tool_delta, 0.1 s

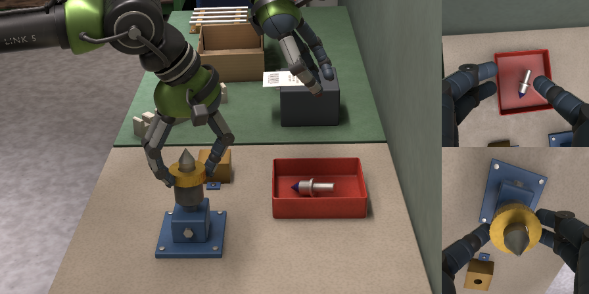R -72 488 902, -8 100 -2, -94 -8 -33, 42, tips 0 -31 144, 12 28 146, -12 28 146. L 123 414 1031, 48 86 -17, -25 -5 -97, 37, tips 0 28 145, 12 -26 147, -12 -27 147. Camera 598, -2 45 89, 100 5 0

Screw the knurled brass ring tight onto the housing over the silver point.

R500502499501500508485t500522494i500484496m500484496 L500500500t500500500i500500500m500500500
